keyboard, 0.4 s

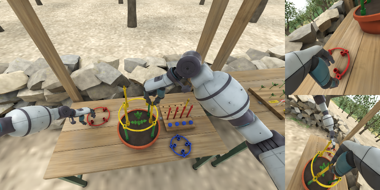R 51 444 384, -1 100 0, -97 -1 25, 0, tips 21 46 153, 25 69 154, 9 56 79. L -452 843 533, 0 100 1, -52 1 -85, 61, tips 22 -17 153, 34 -98 155, 9 -98 154. Head 3 46. Camera 909, 0 72 70, 100 0 0

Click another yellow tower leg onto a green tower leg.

R> r15 thumb -2 -7 1 index -1 4 1
